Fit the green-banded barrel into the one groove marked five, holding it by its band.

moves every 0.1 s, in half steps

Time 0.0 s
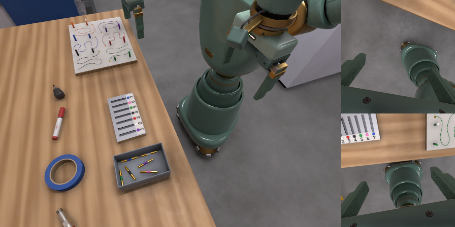C558 R474595393500600500457500590110e467544465 L543581324500600500457500590110e615518322

hold
R500506500 L500504500e497498507
R500518500e497508500 L498518501e494500516
R497536500e494516499 L497534500e492512520
R497548500e492528499 L497546500e491524516
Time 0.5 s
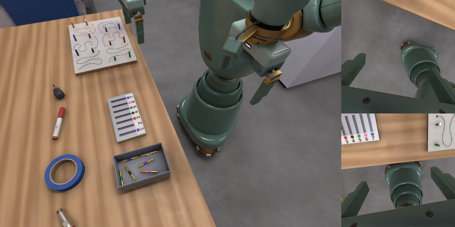C558 R474601393500600500457500590110e467546465 L543587324500600500457500590110e614519325

R500552500e486536498 L500552500502500499500e494538502
R500544500e486536498 L502544499e497546492
R500540500e488534496 L502540499500500500500e501554487
R501536502e489534498 L501538502e505560482
R503536500e486534498 L501536502e504570475
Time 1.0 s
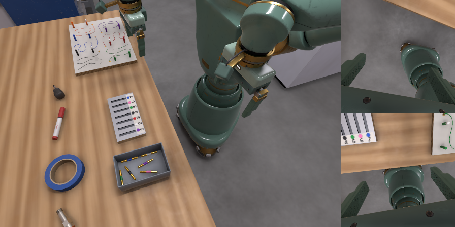C558 R474613393500600500456500590110e463556464 L542599324500600501457500590110e613532322

R503534500e489532498 L503534500e507576471
R503526500e489528498 L503530500498500501500e504556492
R504510502e496512501 L504514502e504538492
R502498503 Le502526486
hold
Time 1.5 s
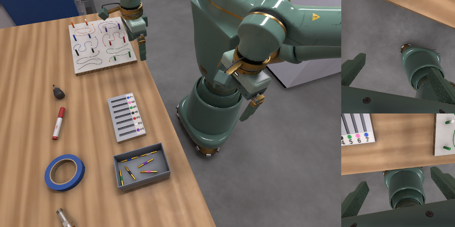C558 R474617393500600500457500590110e461561464 L543603324499600500457500590110e615546318

hold
hold
hold
L500500497501498502500
L498498490501494504500
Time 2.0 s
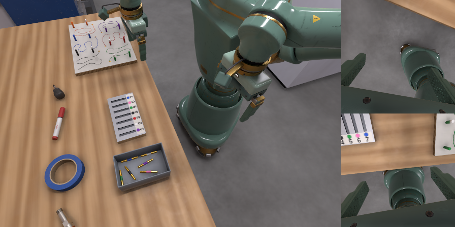C558 R474618393500600500457500590110e461561464 L543604323499600500456499590110e615546318

L493494476501486509500e510522486
L490492461503478515500e517540476
L488496445505470518500e521554471
L486498431507464520500e518568466
L482504422510458522500e512582462
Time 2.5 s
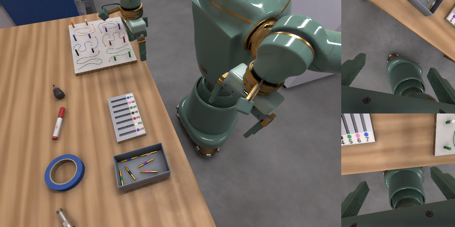C558 R474618393500600500457500590110e461561464 L540602311485599503438489578110e619558311

L479514414515452521500e506592459
L475526412517448520500e492602457
L465540412519448516500e474606455
L454554417522448511500e455610456
L441566429525448507500e435608460
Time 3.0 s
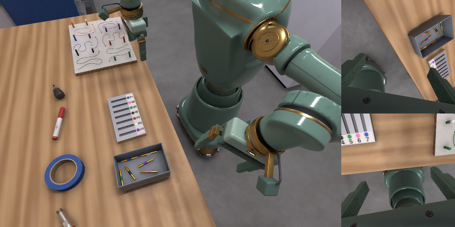C558 R474618393500600500456500590110e461561464 L531611288466594509414466538110e615586300

L422572445523452501500e413598466
L409572461521456495500e400586475
L396566480516462491500e385566483
L390560496511466488500e379550492
L386546509504470485500e379532502
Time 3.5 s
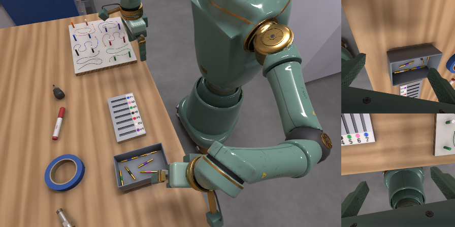C558 R474618393500600500457500590110e461561464 L502630280468594513405469493110e586607294

L392532520500472486500
L399518527495476486500
L407508528491480487500
L419500527486482488500
L435492526484484491500
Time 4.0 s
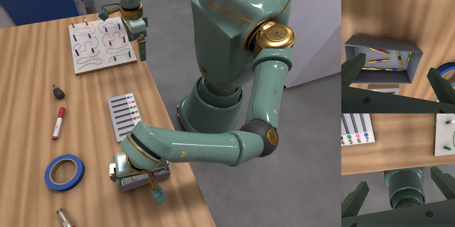C558 R474618393500600500457500590110e461561464 L477633286480598502405481475110e557607298

L452488522487488495500
L465490517491492497500
L480494509493496497500
L492496503
hold
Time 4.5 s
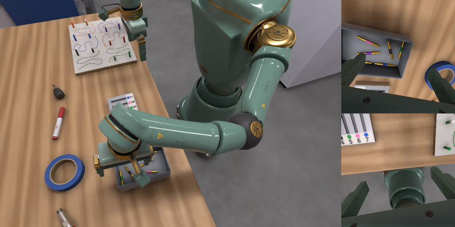C558 R474618393500600500457500590110e461561464 L471632289482598495406481472110e547604302

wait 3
L501498502
hold
L503496500
hold
L501498502
L501500502500500500460
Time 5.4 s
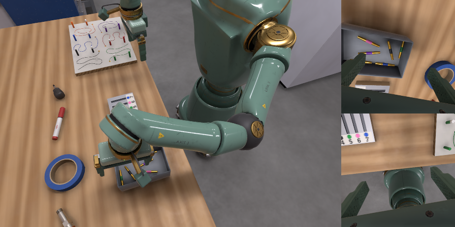C558 R474618393500600500457500590110e461561464 L471631289482598495406481472110e548604302

L500504500500500500460
L498510497500500500460
L497516495500500500460
L497518495500500500460
L497518495498500501465
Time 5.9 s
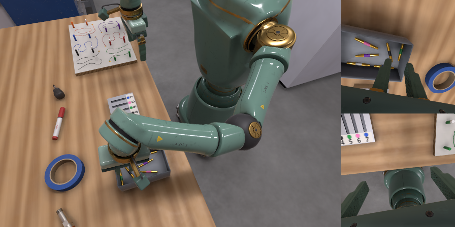C558 R474618393500600500457500590110e461561464 L470634288482598495406482472024e547606302

L497518495
L495520493
L494522495
L492532496500502500500
L491548497
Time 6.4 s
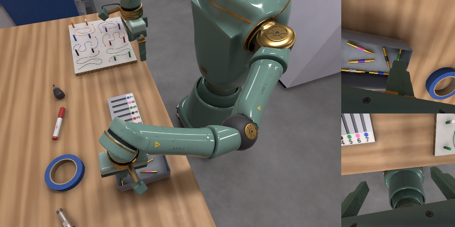C558 R474618393500600500457500590110e461561464 L468641286482598494406481472000e546609303

L491556497
L491554497
L494540499
L497526500
L497516500
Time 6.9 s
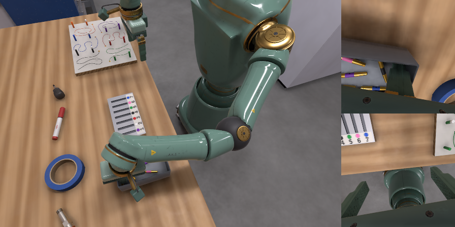C558 R474618393500600500457500590110e461561464 L466653286482598495406481473000e545614306

L497512500
hold
L501504502
hold
hold
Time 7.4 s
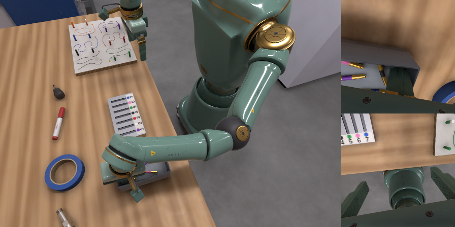C558 R474618393500600500457500590110e461561464 L465655285481598494406481473000e545615306

hold
L504504502
L509504503
L511504505
L509504503
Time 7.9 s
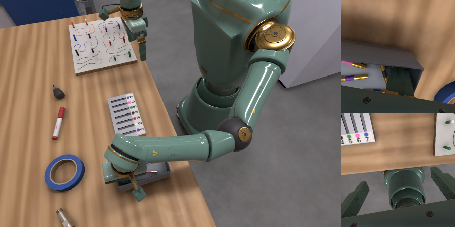C558 R474618393500600500457500590110e461561464 L466655286481598494406481473000e546616305

L504498502
L501494502
L494492499
L490494500
L493502500
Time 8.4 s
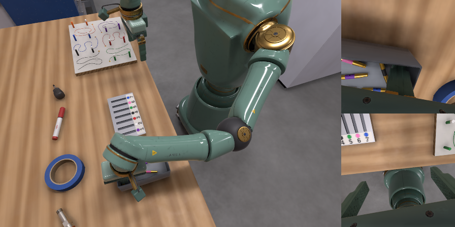C558 R474618393500600500457500590110e461561464 L466655286482598495406481473000e545615306

L498506501
L506506501
L509504503
L512504504
L512504504
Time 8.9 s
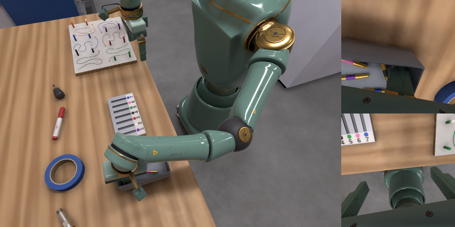C558 R474618393500600500457500590110e461561464 L467655286482598494406481473000e547616305

L507498503
L503494500
L493492497
L486494498
L489496498
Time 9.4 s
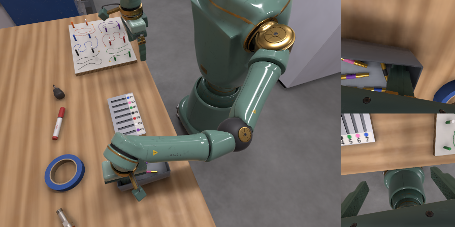C558 R474618393500600500457500590110e461561464 L466654286482598495406481473000e546615305

hold
hold
hold
L504500502
L507502503
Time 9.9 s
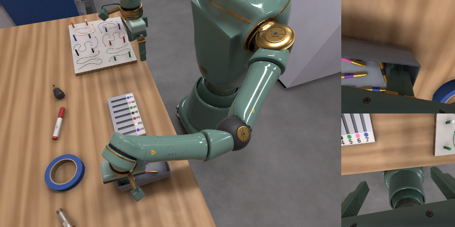C558 R474618393500600500457500590110e461561464 L466654286482598494406481473000e545615305

L506504501
L503506500
L503504500
L504504502
L504504502
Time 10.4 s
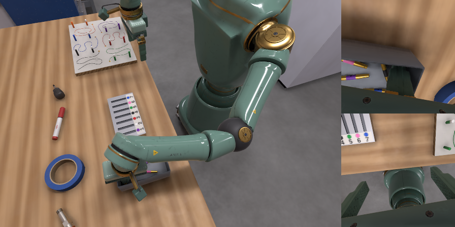C558 R474618393500600500457500590110e461561464 L467655286482598494406481473000e546615305

L504502502
L504496502
L501488502502500499510
L498482504502500496500
L497484509503500491500
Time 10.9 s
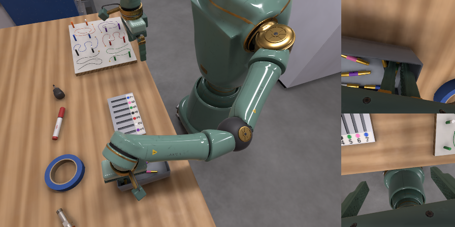C558 R474618393500600500457500590110e461561464 L467653287484599496405483472010e546614305

L497490507
hold
hold
hold
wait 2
L500504500
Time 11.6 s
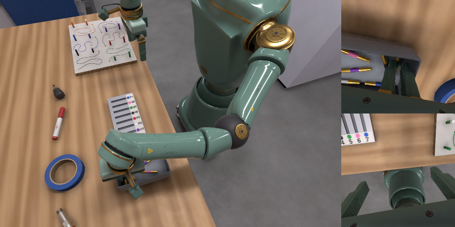C558 R474618393500600500457500590110e461561464 L467652287486599496405486472010e544613306

L498508501
L498512501
L500514500
L500512500
L500508500
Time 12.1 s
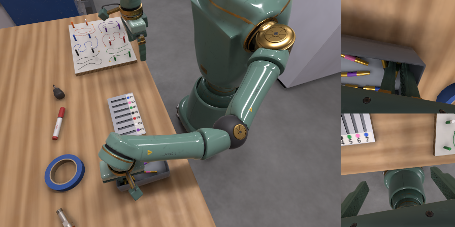C558 R474618393500600500457500590110e461561464 L466656287486599496405486472010e543614307

L500504500
hold
hold
hold
L501498502500500500490
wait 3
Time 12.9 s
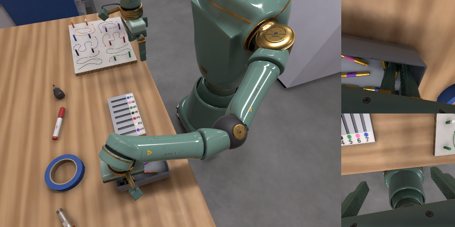C558 R474618393500600500457500590110e461561464 L466656287486599496405486472010e543614307

hold
hold
hold
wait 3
L502486499
L503472500
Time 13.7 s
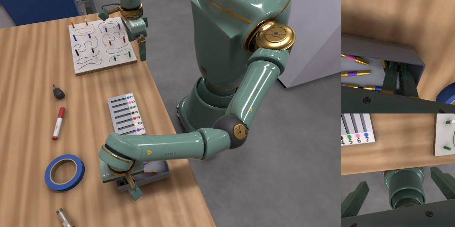C558 R474618393500600500457500590110e461561464 L466654287486599496405486472007e543614307

L504448502
L504430502
L501416509500504497500
L498416521500514497500
L493448546498532497500
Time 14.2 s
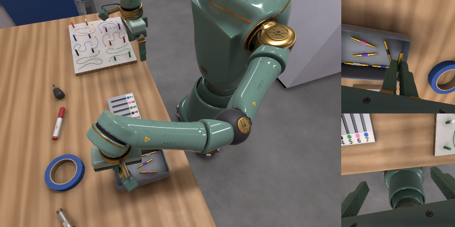C558 R474618393500600500457500590110e461561464 L466635290487599497403486480007e541605305

L488486570498550497500
L487506580498558494500e480518517
L487508582500560493500
L487508582498560494500
L487508582499558496500
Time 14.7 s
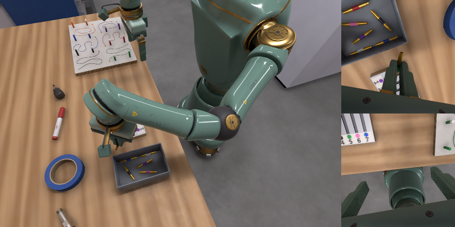C558 R474618393500600500457500590110e461561464 L463637312491600500406492534007e536607309

L488508581499558496500
L488508581498558494500
L487508582498560494500
L487508582498560494500
L488508581499558496500e470498531
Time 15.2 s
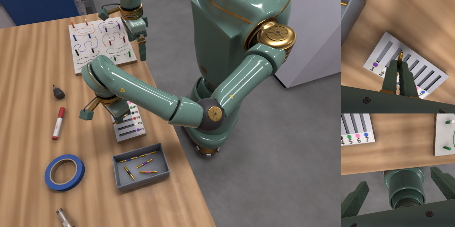C558 R474618393500600500457500590110e461561464 L459640334497600501438498579007e528609317

L489508578499556496500e471492528
L490514573498548497500e475500530
L492524562499534498500
L494524543499518498500
L497520524500506500500
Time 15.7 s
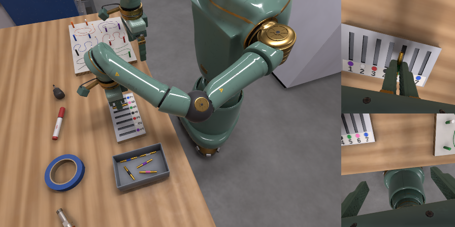C558 R474618393500600500457500590110e461561464 L457645350500600499467501594007e522610325

L500512510
hold
L501498502500500500500
hold
hold
hold
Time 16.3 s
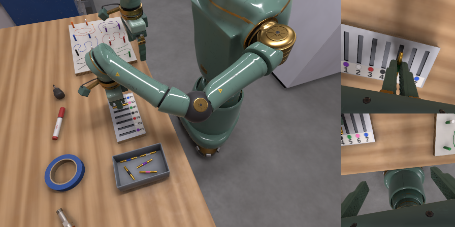C558 R474618393500600500457500590110e461561464 L457646351500600500467500594007e522612325

L502506499
L499516498
L497522500
L498524501500502500500
L500520500
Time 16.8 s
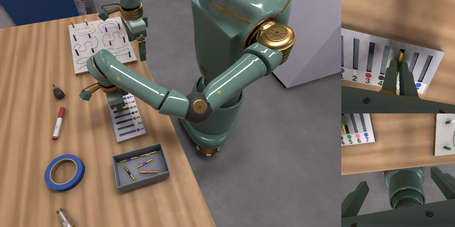C558 R474618393500600500457500590110e461561464 L456651351500600500468500595007e522615326

L500512500
L501510502
L501510502
hold
hold
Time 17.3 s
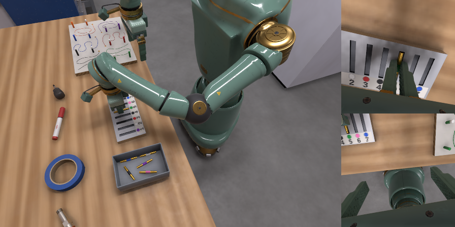C558 R474618393500600500457500590110e461561464 L456653351500600500468500595007e523617327

L502500499500500500510
L502500499500500500509
hold
hold
hold
L500492500
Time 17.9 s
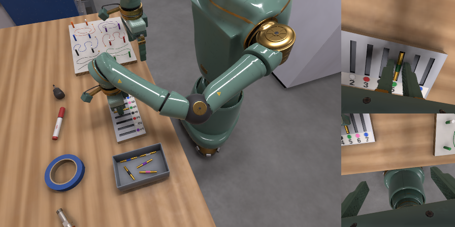C558 R474618393500600500456500590110e461561464 L456653351500600500468500595016e523617327

L502482499500498500504
L504470495
L506462488500500500507
L510446479e505468482
L514434471500500500506
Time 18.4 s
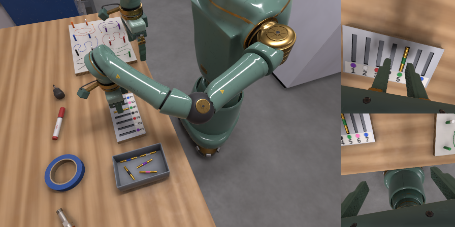C558 R474618393500600500457500590110e461561464 L458643347500600500467500595032e523611324

L517432471e511442470
L515440472e511440473
L509456481e509460484
L505474489
L504488495
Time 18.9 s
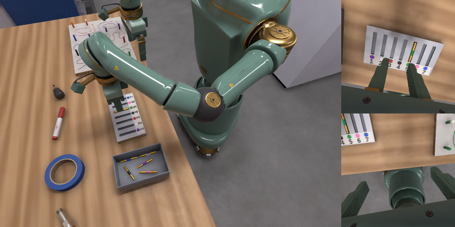C558 R474618393500600500457500590110e461561464 L460631342500600500467500594032e525599318

L502496499500500500503
L501498502
hold
hold
hold
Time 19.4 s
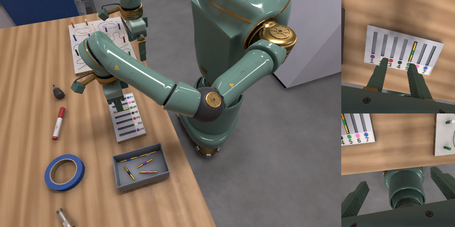C558 R474618393500600500457500590110e461561464 L461631342500600500467500594035e526599318

hold
hold
hold
hold
hold
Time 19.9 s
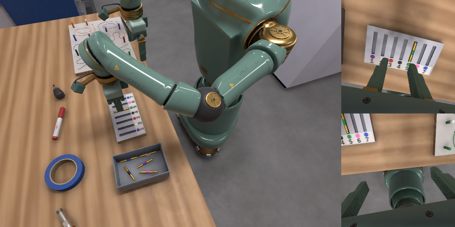C558 R474618393500600500457500590110e461561464 L461631342500600500467500594035e526599318

done
